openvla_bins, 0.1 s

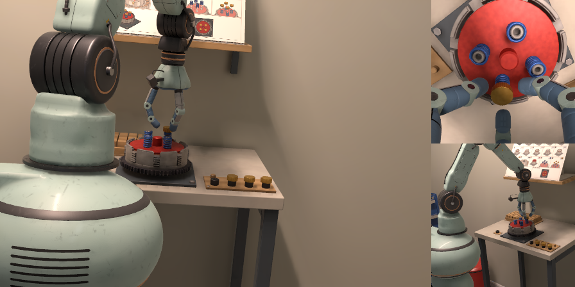R -120 -51 1456, -10 97 23, -55 -25 80, 37, tips 0 -27 147, 23 13 147, -23 13 147. Base. Camera 431, 9 -97 -24

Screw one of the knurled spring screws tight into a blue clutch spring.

128 128 128 132 84 117 67 128 128 128 128 128 128 128 128 128 128 128 128
